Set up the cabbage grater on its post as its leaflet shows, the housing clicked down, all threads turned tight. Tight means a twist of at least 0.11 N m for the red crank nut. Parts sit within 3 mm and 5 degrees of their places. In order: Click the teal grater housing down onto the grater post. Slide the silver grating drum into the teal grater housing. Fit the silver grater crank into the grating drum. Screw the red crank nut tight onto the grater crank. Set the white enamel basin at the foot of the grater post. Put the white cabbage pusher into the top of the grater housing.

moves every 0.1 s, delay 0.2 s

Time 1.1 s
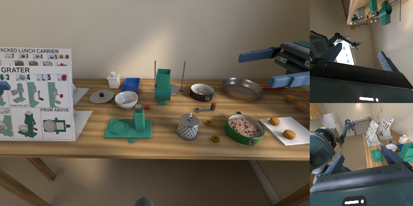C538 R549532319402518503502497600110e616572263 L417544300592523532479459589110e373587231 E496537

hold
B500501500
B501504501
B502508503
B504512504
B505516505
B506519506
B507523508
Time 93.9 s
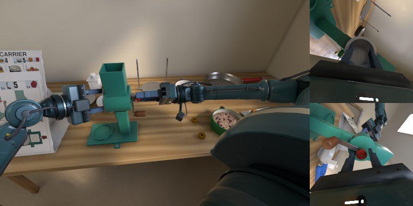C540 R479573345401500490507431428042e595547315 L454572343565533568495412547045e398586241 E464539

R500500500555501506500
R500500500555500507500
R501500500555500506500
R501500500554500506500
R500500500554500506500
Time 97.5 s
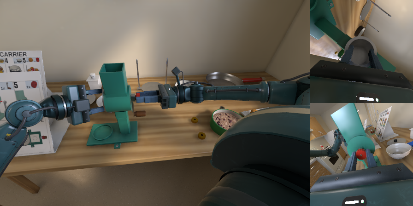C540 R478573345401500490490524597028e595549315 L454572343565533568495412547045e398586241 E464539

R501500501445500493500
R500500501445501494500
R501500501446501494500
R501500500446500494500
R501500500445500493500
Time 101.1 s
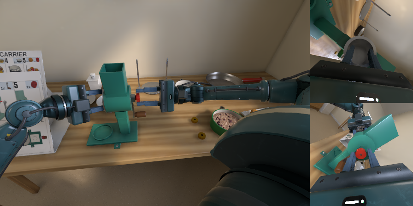C540 R479573345400500490497407537040e595547315 L455572344565532569495411546038e398586241 E464539

hold
R503500500 L494500499
R506500500 L487500498
R510500501 L479497492
R514500502 L474493486500500500490
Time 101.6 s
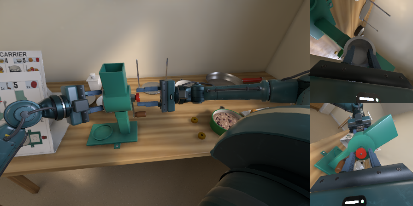C540 R479573345400500490497407537040e595547315 L453572343565532569495411546038e397586240 E464539

R518499502 L474483481
R521499502 L480473481
R523500503 L488462488
R523501503 L496456496
R519501503 L500453500
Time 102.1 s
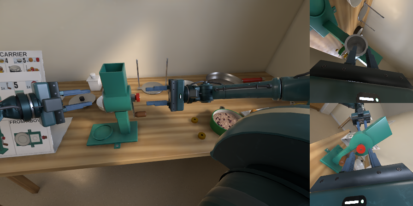C540 R487573346400500490497407537040e599542311 L442565336565532569494411546028e390583234 E464539

R514500502 L501454500
L500462500
R502499500 L500472500
R500500500 L500486501
hold
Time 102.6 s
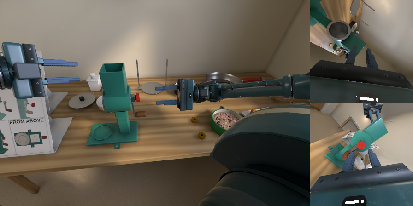C540 R496573347400500490497407537040e601538308 L441541335565532569495412546028e387570241 E464539

L500500500
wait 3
B503498503
B510493511
B520485522
B531478533
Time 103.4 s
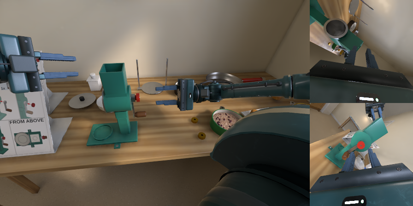C540 R496573347400500490497407537040e601538308 L441538335565532569494411546028e386568242 E464539

B539473541
B543471545
B544470546
B541471544
B535475538
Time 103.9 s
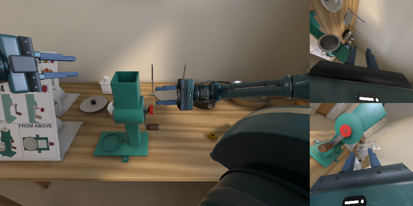C540 R496573347400500490497407537040e599538312 L441538335565532569494411546028e386568243 E464539

L500499499 B527481529
B518488519
hold
hold
hold
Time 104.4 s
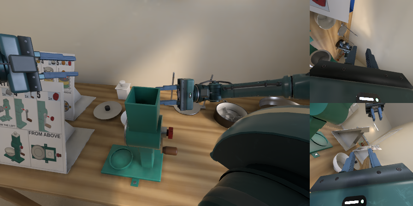C540 R496573347400500490496407537040e601538307 L441539335565532569494412546028e386568241 E464539

hold
hold
hold
hold
L504501495500501504500
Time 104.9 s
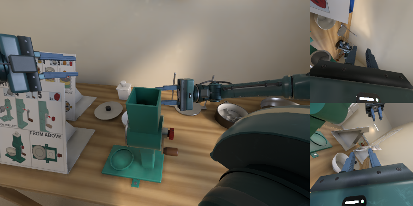C540 R496573347400500490497407537040e601538308 L441538335565532569494412546028e386568242 E464539

L509503490501503508500
L514505485502505512500
L517509483502507515500
L519511485503508517500
L519514487503508517500
